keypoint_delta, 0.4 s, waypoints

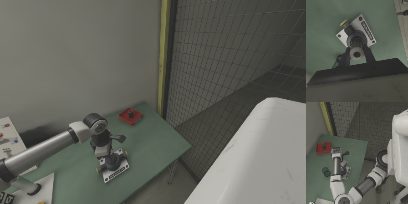R -214 508 261, 0 100 0, 21 0 -98, 37. Base. Camera 1393, 0 58 81, 100 0 0

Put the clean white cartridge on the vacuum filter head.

R500500500496500517504500483 B500500500
